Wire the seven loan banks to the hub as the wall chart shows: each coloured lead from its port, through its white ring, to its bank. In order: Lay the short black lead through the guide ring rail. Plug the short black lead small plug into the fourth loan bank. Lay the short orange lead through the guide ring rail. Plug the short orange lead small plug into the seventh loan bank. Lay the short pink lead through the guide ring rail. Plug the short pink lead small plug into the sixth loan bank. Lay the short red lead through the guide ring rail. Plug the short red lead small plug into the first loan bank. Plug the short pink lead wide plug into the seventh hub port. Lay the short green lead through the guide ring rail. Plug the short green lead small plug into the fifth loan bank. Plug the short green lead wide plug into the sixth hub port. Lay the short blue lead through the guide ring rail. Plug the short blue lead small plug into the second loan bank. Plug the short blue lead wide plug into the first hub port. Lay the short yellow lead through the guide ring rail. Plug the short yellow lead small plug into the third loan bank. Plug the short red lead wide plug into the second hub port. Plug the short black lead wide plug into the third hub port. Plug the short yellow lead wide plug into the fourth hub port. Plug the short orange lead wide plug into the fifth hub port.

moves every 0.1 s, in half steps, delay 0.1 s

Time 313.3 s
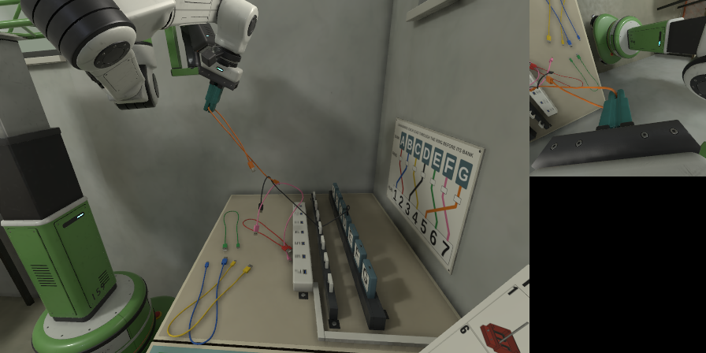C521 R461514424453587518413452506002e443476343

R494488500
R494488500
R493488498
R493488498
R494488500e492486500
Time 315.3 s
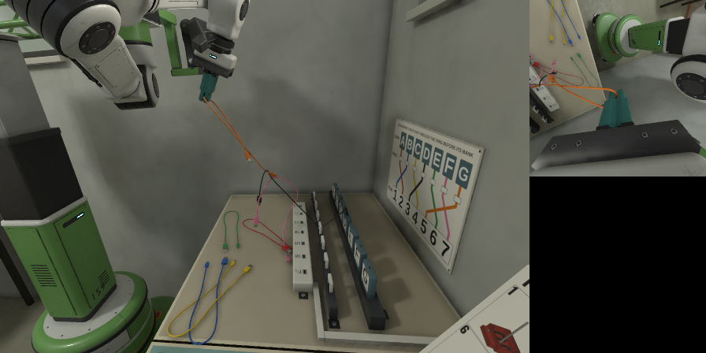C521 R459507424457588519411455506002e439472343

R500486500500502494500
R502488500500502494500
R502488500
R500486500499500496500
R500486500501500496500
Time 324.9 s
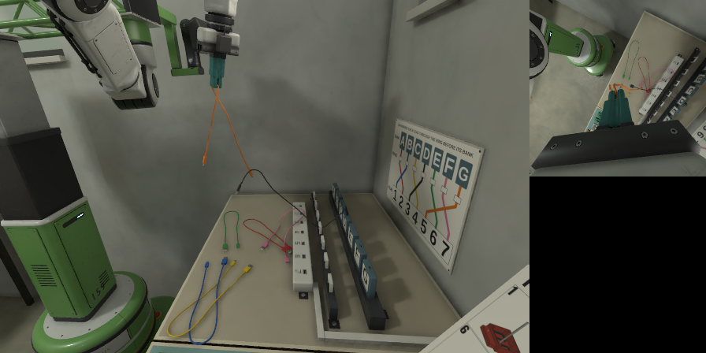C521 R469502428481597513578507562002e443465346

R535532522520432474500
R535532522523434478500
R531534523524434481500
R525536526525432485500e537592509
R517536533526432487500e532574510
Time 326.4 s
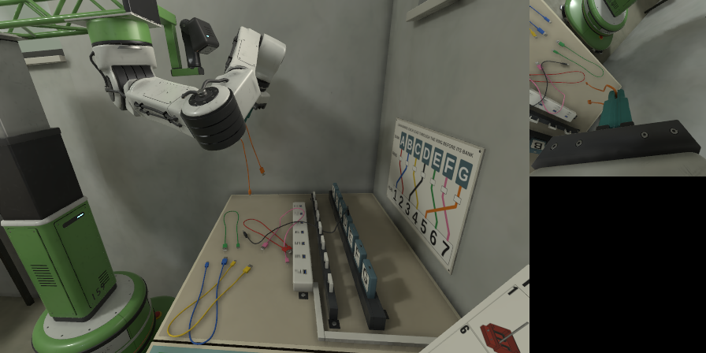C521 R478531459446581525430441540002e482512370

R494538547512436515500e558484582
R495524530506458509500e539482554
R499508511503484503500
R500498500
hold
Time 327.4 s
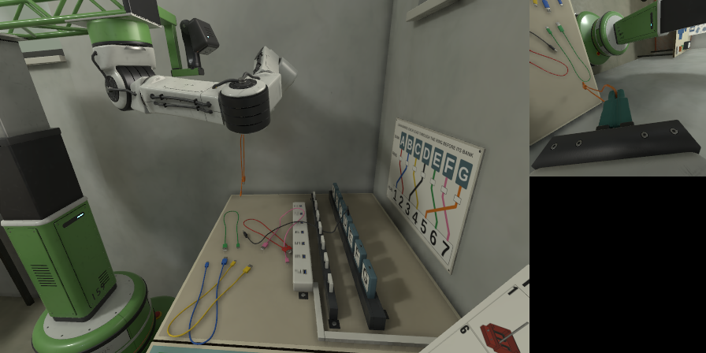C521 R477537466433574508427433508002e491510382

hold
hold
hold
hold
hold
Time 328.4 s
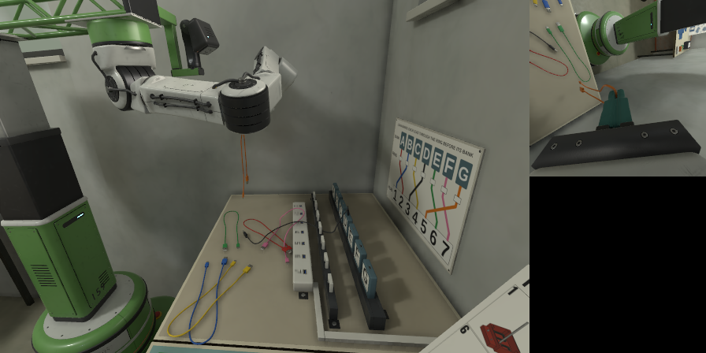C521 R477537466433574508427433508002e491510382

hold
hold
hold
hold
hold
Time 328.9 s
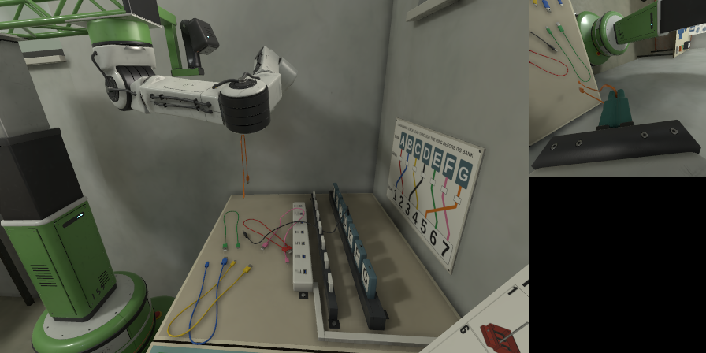C521 R477537466433574508427433508002e491510382

hold
R509484463499500490500e484448463
R519468423497500480500e464418433
R525460403498500476500e448404418
R525462405498500478500e442418426
R525466405496500478500e433416431
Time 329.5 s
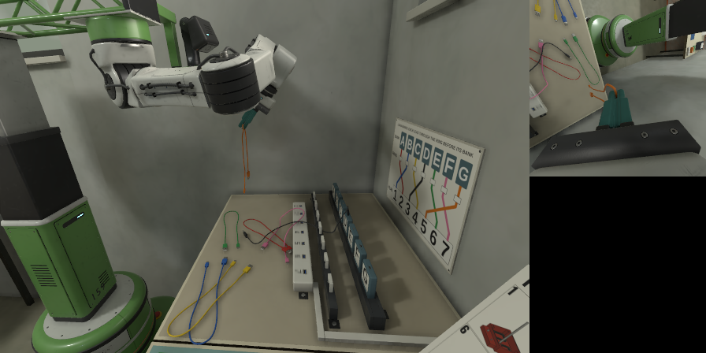C521 R481532451444582507418443509002e481493367

R525468403496500478500e425428433
R524480401496500478500e418432438
R524488399496500478500e411436442
R521498397496500478500e408448447
R521504397497498480500e413480450
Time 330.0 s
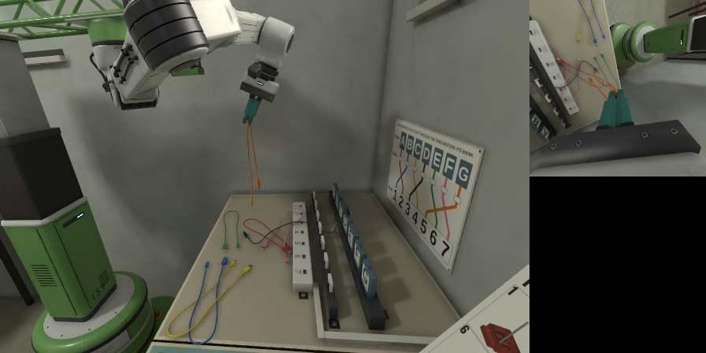C521 R487526425461592505409461510002e459475351

R521506397499498480500e412486456
R521506397496500478500e412478465
R521506397496500478500e415494466
R522506399496500478500e424518468
R522508401497500480500e428528471
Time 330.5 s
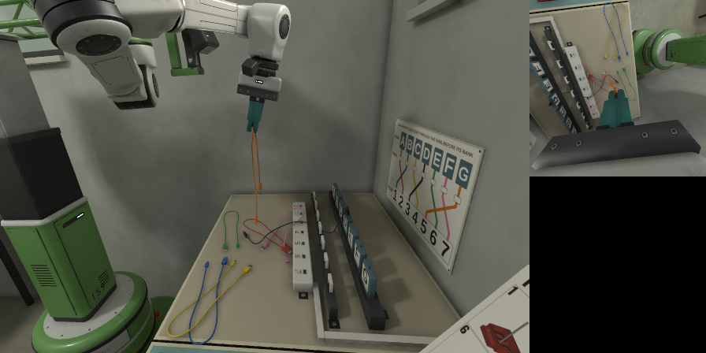C521 R492528398479598503403478510002e437475341

R521508404497500480500e436528477
R520512410498500484500e444528481
R520514416498500486500
R518518427498500490500
R518520433498500492500
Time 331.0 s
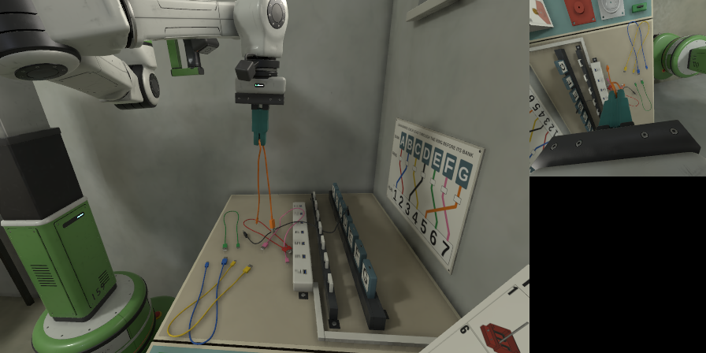C521 R498531375493600502401493510002e424482337

R517522436
R517522436499500496500
R517522438499500494500e489520497
R517522438e487512497
R517520438499502496500e493518498
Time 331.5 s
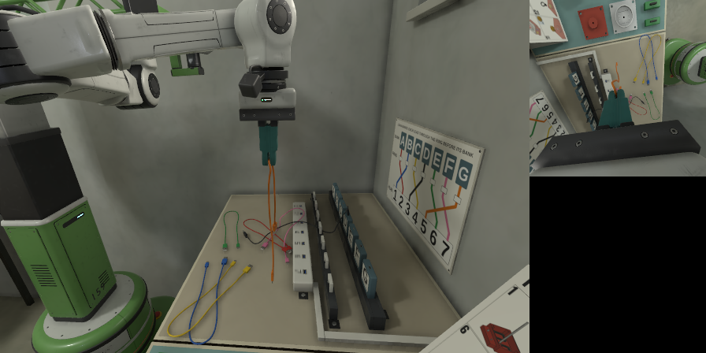C521 R502536358498600501401498510002e420488336

R516520442499502496500e493520498
R509512465499500496500
R503504487
hold
hold
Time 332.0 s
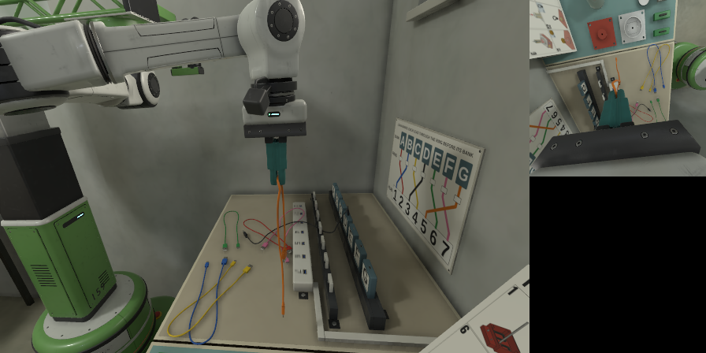C521 R504540348500600500401500511002e420491336

hold
hold
hold
hold
hold
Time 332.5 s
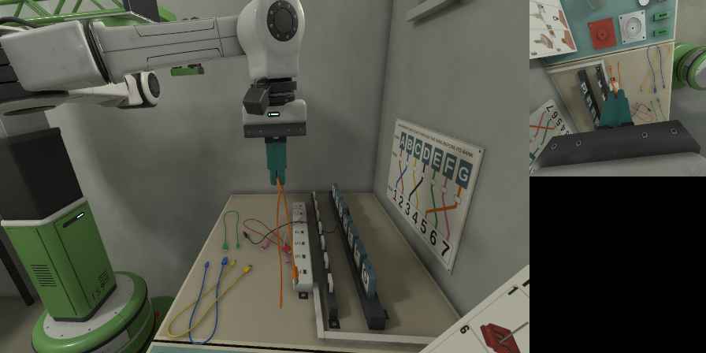C521 R504540348500600500401500511002e420491336

hold
hold
hold
hold
hold
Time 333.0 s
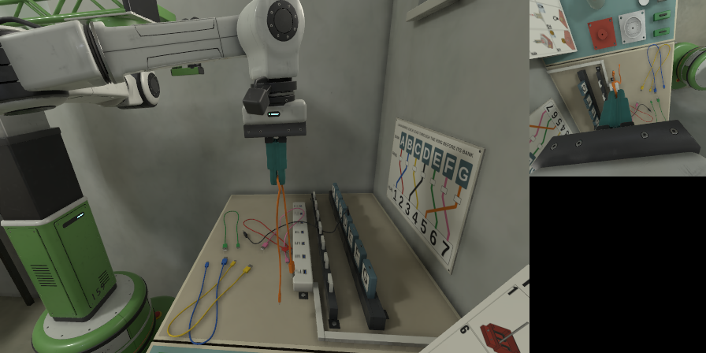C521 R504540348500600500401500511002e420491336

hold
hold
hold
hold
hold
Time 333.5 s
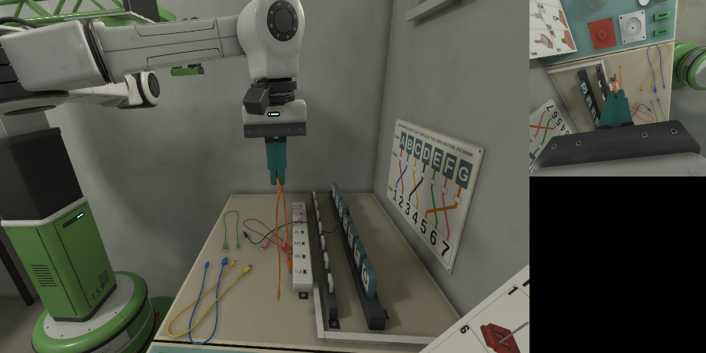C521 R504540348500600500401500511002e420491336

hold
hold
hold
hold
hold
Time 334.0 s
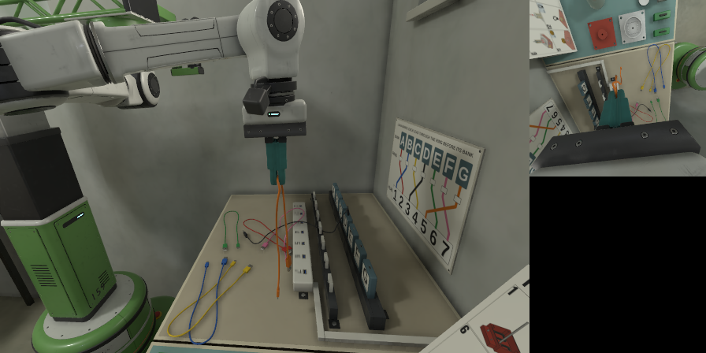C521 R504540348500600500401500511002e420491336

hold
hold
hold
hold
hold
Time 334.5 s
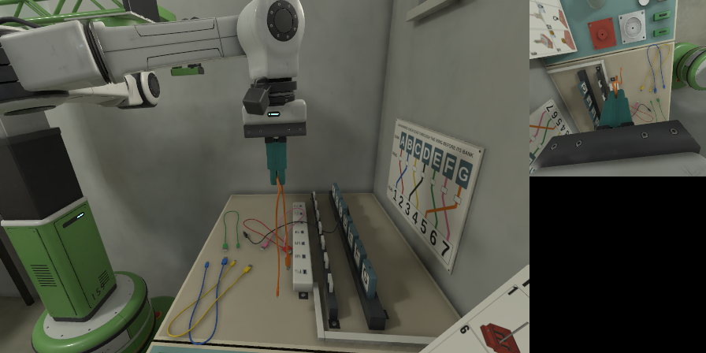C521 R504540348500600500401500511002e420491336

R505516511
R509534520
R511542526
R511540526
R509540527
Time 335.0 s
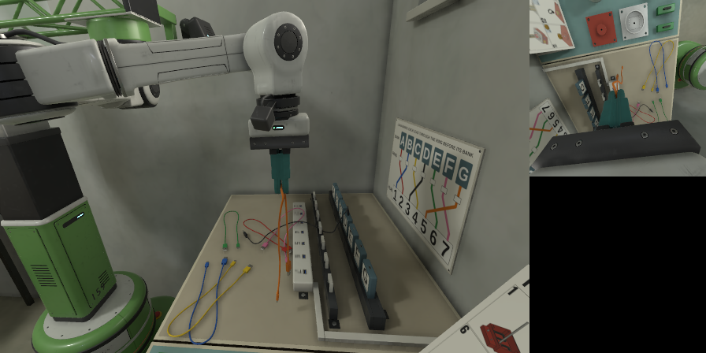C521 R507547353500600500401500511002e422496336

R507542527e511518501
R501542529
R493542531500500498500
R482538534
R474540534500500498500
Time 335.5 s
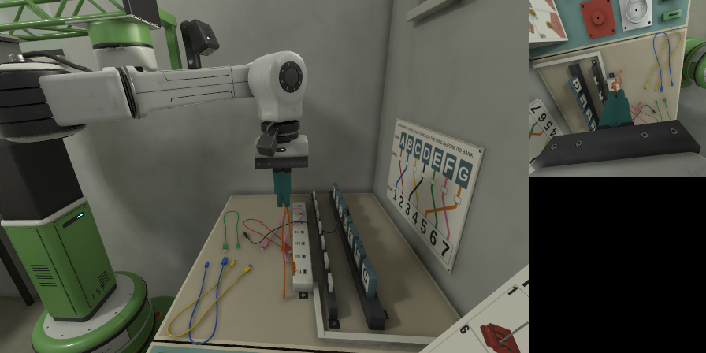C521 R506559361501600500401501511002e423502336

R471538532500500498500
R469538533501500498500
R469538533501500498500
R469538533500500498500
R471538532500500498500
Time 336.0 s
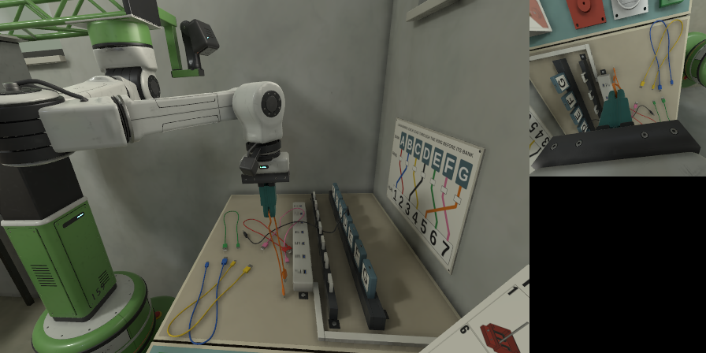C521 R498569369503600500401503511002e417510336

R471538532499500496500
R469540531
R464540528501500496500
R457542517500500494500e453526508
R453542508500500492500
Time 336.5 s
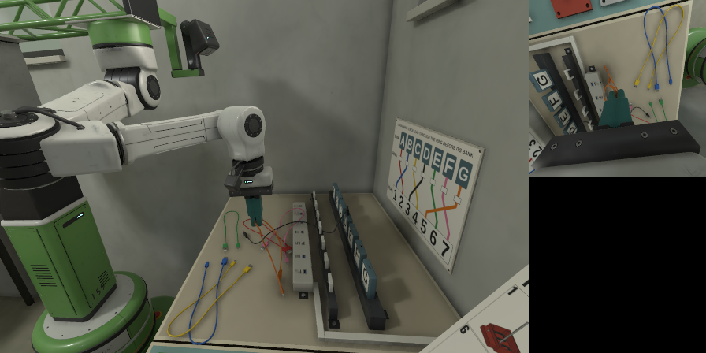C521 R489579376507600500401507511002e409518337

R451542500498500492500
R447542495498500492500
R446538491499500490500
R446538489499500490500
R448540489499500490500
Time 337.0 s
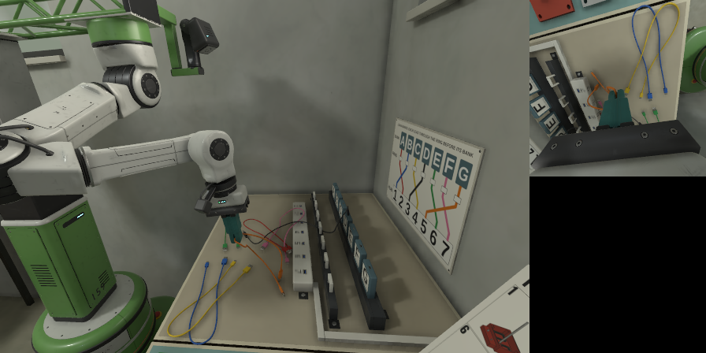C521 R476590375515599499402515511002e388525342

R450542490498500490500
R452544490498500490500
R456544491500500492500
R460546490500500492500
R464546489500500492500
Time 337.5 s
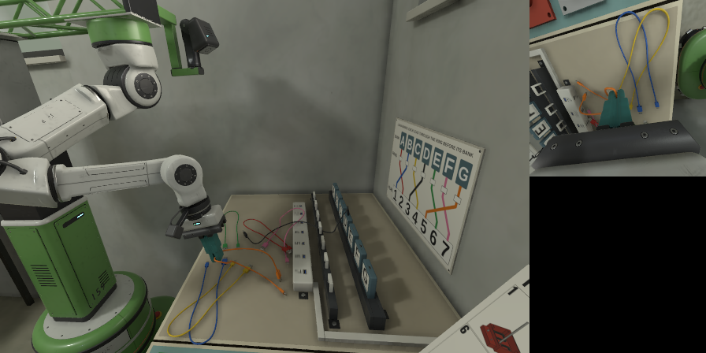C521 R465600373522597498403522511002e372529350

R466548488500500492500
R466548488498500492500
R468548488498500490500
R468548490499500490500
R468548490500500492500e458516544
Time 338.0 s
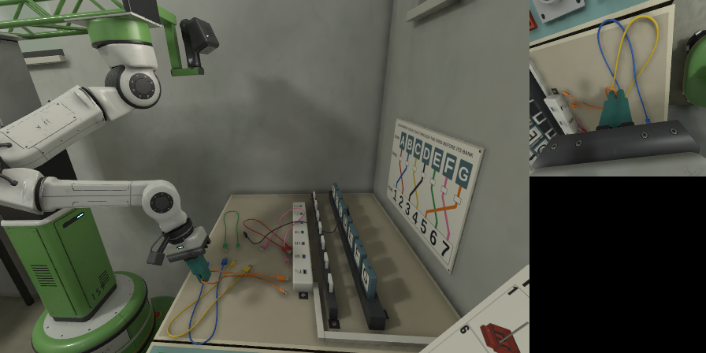C521 R455615370531595497405531510002e356533362

R470544489498500492500
R482526492
R493510498500500498500
hold
hold
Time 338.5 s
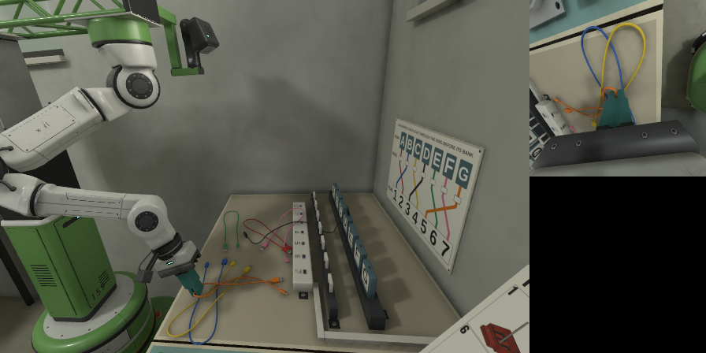C521 R451621368534594496407534510002e352535368

hold
R500498500500500500528
hold
R500500500
hold
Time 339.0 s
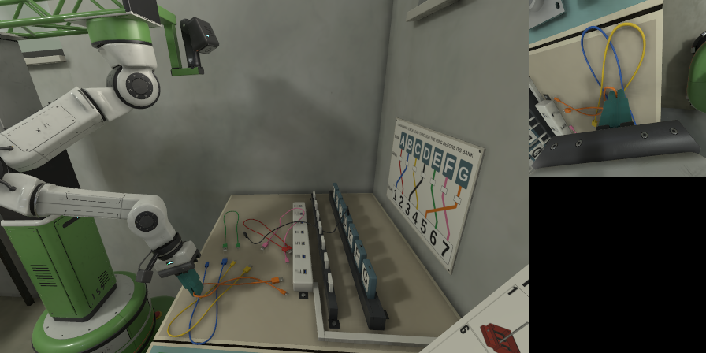C521 R451621368534594496407534510002e352535368

hold
hold
hold
hold
hold
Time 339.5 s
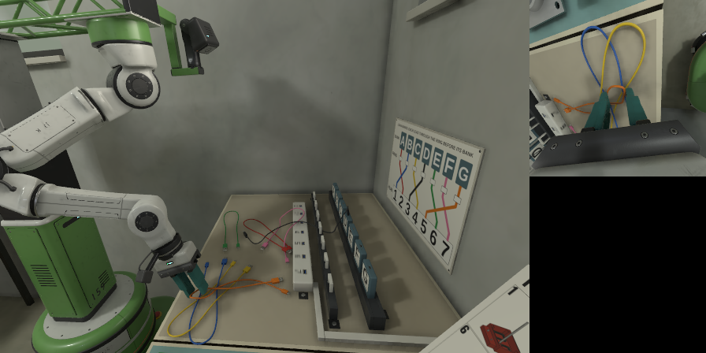C521 R451621368534594496407534510030e352535368

hold
hold
hold
R500466500500500500490
R502434501500498502500
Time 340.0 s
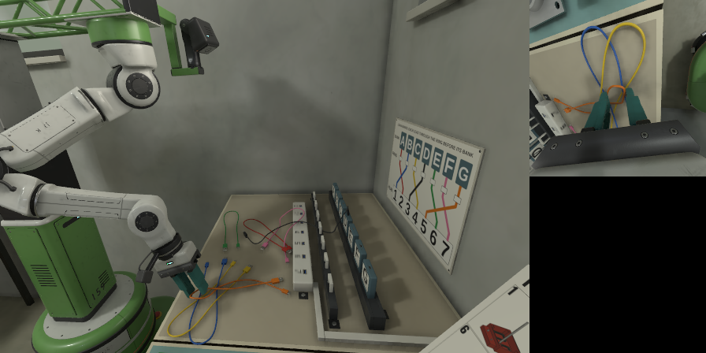C521 R451619368534594496407534510030e351534367

R519430503500486516500
R539448508500470531500e604440393
R562470515498454540500e649476396
R573490520494442541500e666514422
R583500524494432533500e669514442
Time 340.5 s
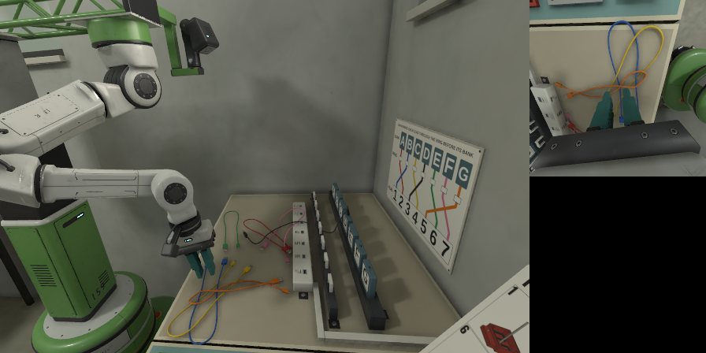C521 R462607371510600501403510480020e378525346

R587502525495426520500
R589504525496424509500
R591506524499424502500
R593508524500428498500
R588508523500438498500
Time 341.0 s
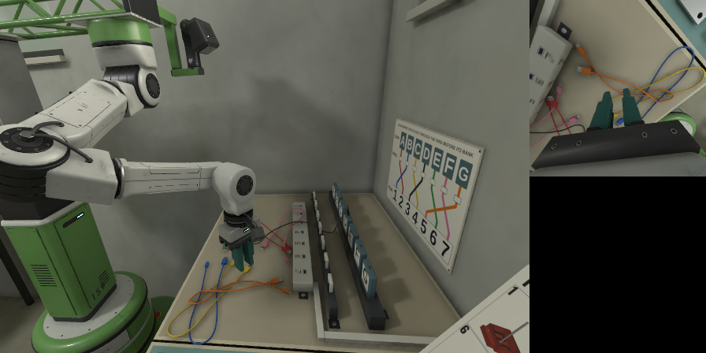C521 R486609377500600500436500423020e415521338

R556506517500462500500
R522500507
hold
hold
hold
hold
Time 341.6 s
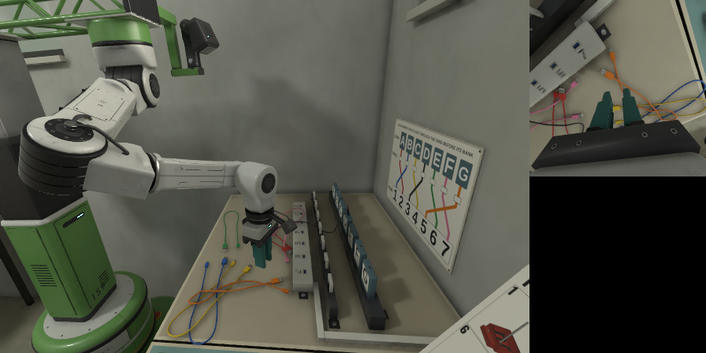C521 R493609379500600500450500414020e424520339

hold
R498500499
hold
hold
R500500500
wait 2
R482512492500468498494
R461524485500436498500
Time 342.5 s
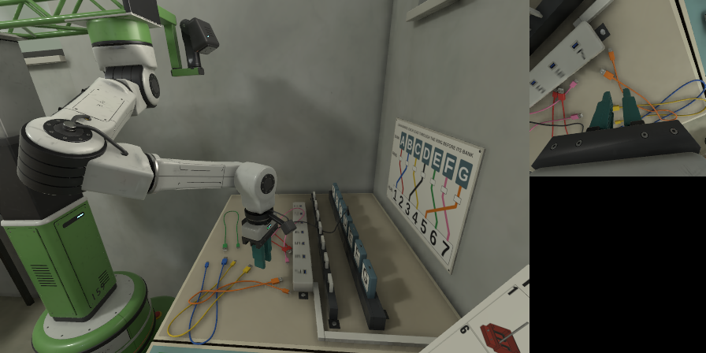C521 R492610378500600500457500410020e423519339

R452530481500422500500
R455532485500424500500
R464546489500442500500
R475558492500462500500
R487556497500480500500
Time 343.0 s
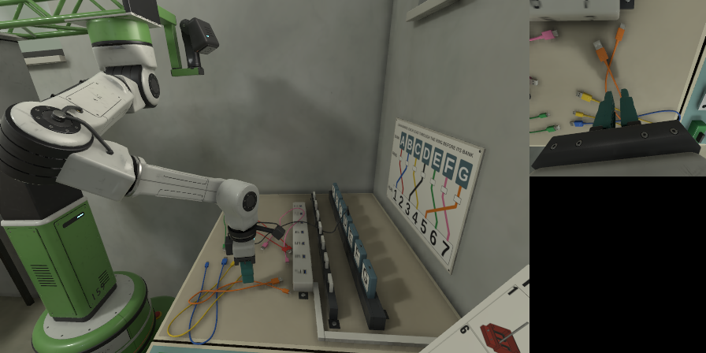C521 R482622375500600500512500401014e420516338

R496540499
R500522500
hold
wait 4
R500498500
hold
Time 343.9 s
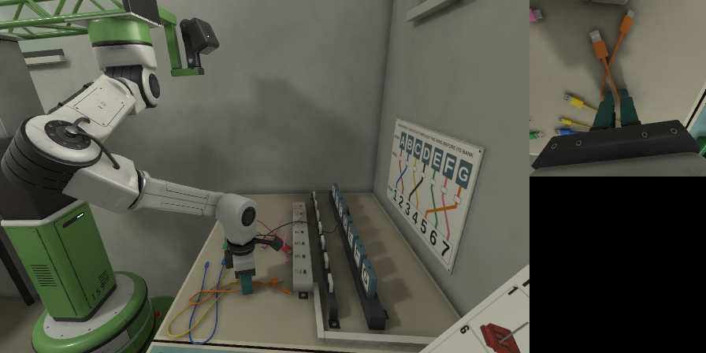C521 R481627375500600500515500401014e420520339

hold
hold
R500500500500500500486
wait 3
R500498500
hold
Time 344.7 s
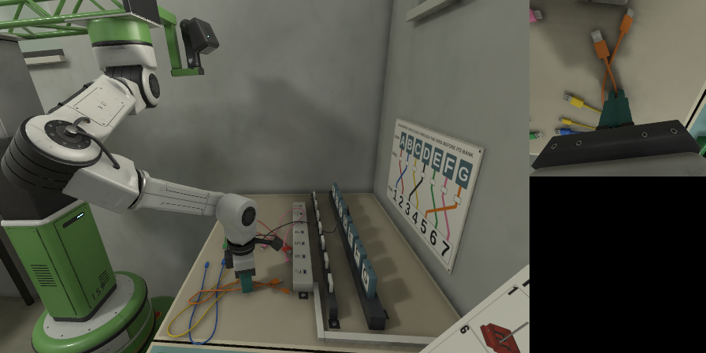C521 R481627375500600500515500401002e421520339

hold
hold
R500478500e495490497
R499460496500504500500
R499462480500522500500
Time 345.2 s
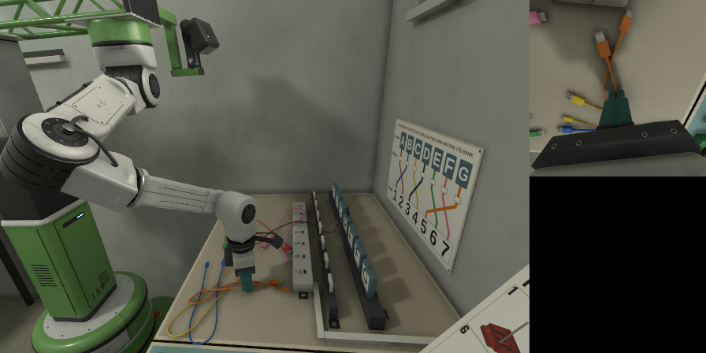C521 R481623374500600500514500401002e419517338

R497478464500540500500
R498490451500552500500
R497498449500556500500
R497510457500546500500
R497522472500532500500
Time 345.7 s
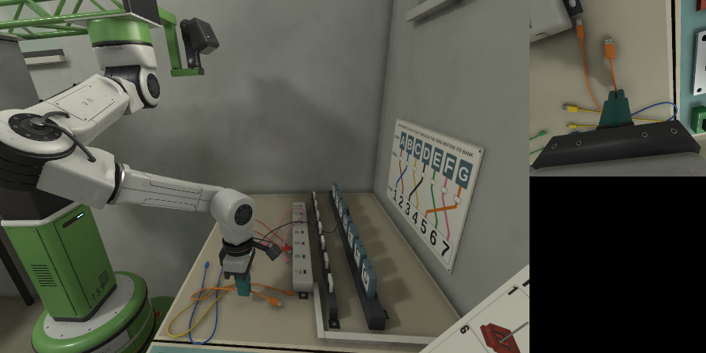C521 R481621363500600500473500404002e411518338

R498532486500518500500
R500532494
R500520500
hold
hold
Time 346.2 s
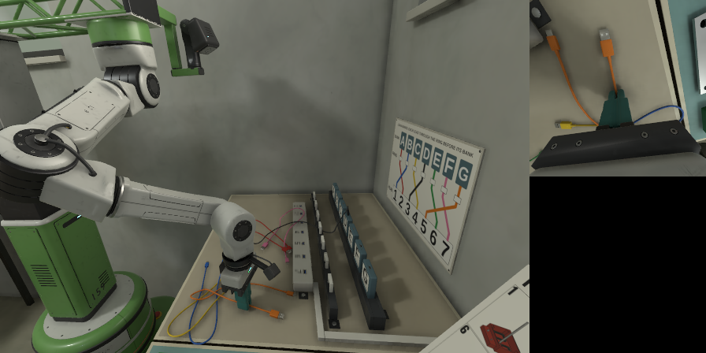C521 R480627361500600500465500406002e411522339

R500500500
hold
R500500500500500500514
hold
hold
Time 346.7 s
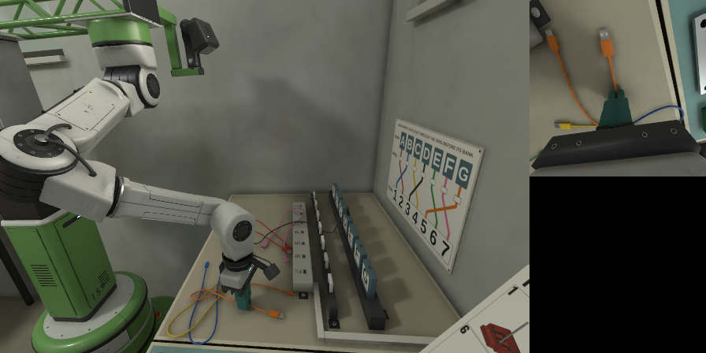C521 R480627361500600500465500406002e411523339

hold
hold
hold
hold
hold
R500466502500500500504
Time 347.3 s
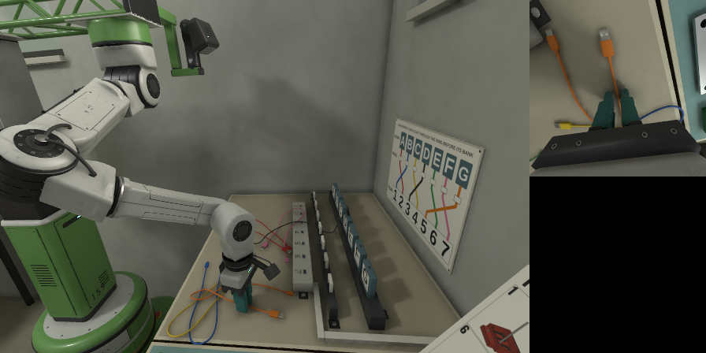C521 R480627361500600500465500406016e411523339

R503430505
R524414521
R546422542500502500500
R568452563500504502500
R573482568500506502500
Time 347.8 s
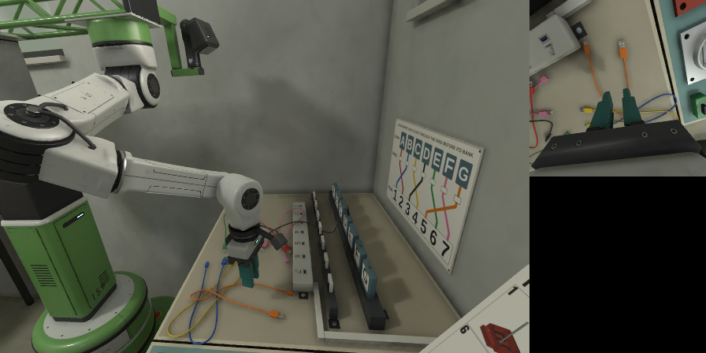C521 R489609369500600500464500407020e418514337

R550500549
R519500518
hold
hold
hold
R495540503500498500493
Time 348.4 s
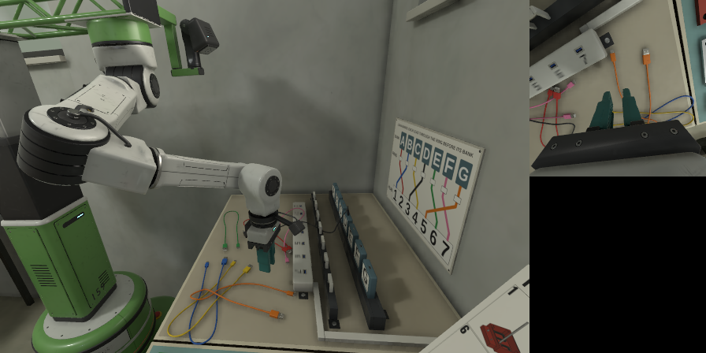C521 R496609375500600500462500407020e426516338

R489572505
R491558504500498500500
R497524503
R499522502
R497536503500498500500
